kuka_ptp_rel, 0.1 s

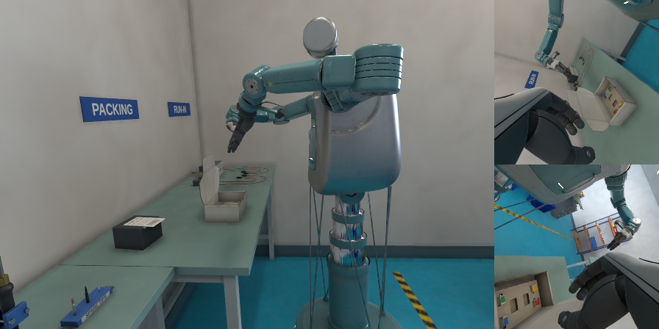R joints 75 48 -69 93 121 -64 -92, 487 -126 257, 30 36 -88, -49 85 19, 30, tips 15 24 124, 21 69 125, 4 69 125. L joints 69 99 -58 131 120 -44 -67, 381 299 330, 48 -5 -88, -13 98 -12, 30, tips 15 -24 124, 21 -69 125, 4 -69 125. Torso joints 341. Base. Camera 212 1194 421, 15 -97 -17, -99 -14 -6

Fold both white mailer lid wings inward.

R: PTP_REL {A1 -0.77, A2 -3.26, A3 1.02, A4 -7.64, A5 1.34, A6 -4.25, A7 -7.78}
R: GRIP(30.2)
R: SET_middle({middle_x 1.1, middle_y -0.3, middle_z -0.1})
L: PTP_REL {A1 0.14, A2 -6.03, A3 0.76, A4 -3.82, A5 -0.58, A6 -2.97, A7 -2.09}
L: GRIP(30.1)
